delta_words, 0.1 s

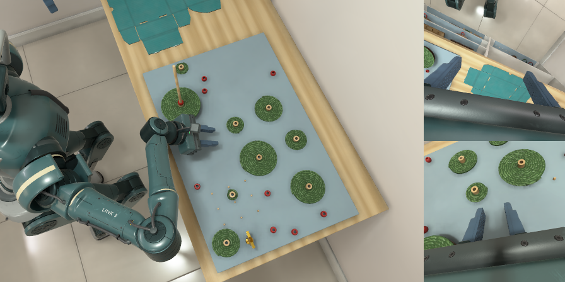R -3 1048 384, 75 65 16, 21 0 -98, 34. L -450 771 689, 0 100 0, -58 0 82, 110. Base. Camera 1116, 0 94 33, 100 0 0

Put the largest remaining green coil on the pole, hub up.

R right 54 down 2 near 19 tipaway 0 L right 0 B500500500
